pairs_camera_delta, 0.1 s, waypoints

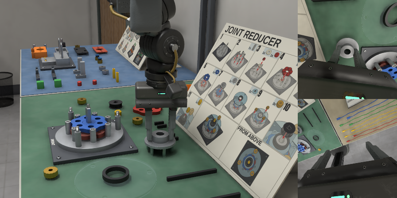R -12 -78 299, -1 94 34, 16 34 -93, 110. L 26 80 821, 0 94 34, -100 2 -5, 38. Base. Camera 398, 1 -94 -34

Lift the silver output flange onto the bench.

R: position x=+0 y=+0 z=+0 | L: position x=+1 y=-11 z=-5 rotation rx=+0.1 ry=+0.0 rz=+0.2 grip=+18 | base forward=+0 left=+0 turn_left=+0.0
